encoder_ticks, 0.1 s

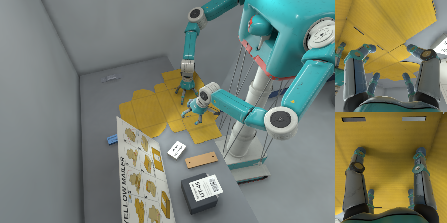R joints 63 20 -91 73 71 -63 -71, 429 -70 14, 1 2 -100, -79 62 1, 126, tips 0 -73 123, 73 0 124, 0 73 123, -73 0 123. L joints 45 45 -62 102 56 -63 -17, 458 158 106, 24 -29 -93, -14 93 -33, 86, tips 0 51 123, 49 0 123, 0 -48 123, -49 0 123. Torso joints 673. Base. Camera 649 799 891, -7 -66 -75, -98 17 -6
2769,2274,1013,2876,2853,1336,1238,126,0,-73,123,73,0,124,0,73,123,-73,0,123,2557,2562,1341,3207,2687,1335,1852,86,0,51,123,49,0,123,0,-48,123,-49,0,123,673,0,0,2048

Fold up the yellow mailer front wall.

2765,2280,995,2898,2814,1360,1275,126,0,-72,124,72,0,123,0,73,123,-73,0,123,2490,2580,1382,3097,2783,1551,1673,76,0,50,123,43,0,123,0,-42,123,-42,0,123,672,0,0,2048
